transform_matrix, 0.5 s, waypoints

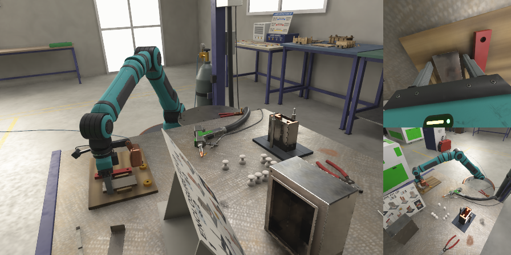R 906 -421 27, 0 0 -100, -100 -5 0, 74. Camera 1716 -324 562, -88 24 -40, 28 96 -5
matrix: 0.045 -0.999 0.001 0.906 -0.999 -0.045 0.003 -0.421 -0.003 -0.001 -1.000 0.027; gripper: 0.074

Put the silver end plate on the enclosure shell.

matrix: 0.037 -0.999 -0.001 0.905 -0.999 -0.037 0.005 -0.421 -0.005 0.001 -1.000 0.027; gripper: 0.048
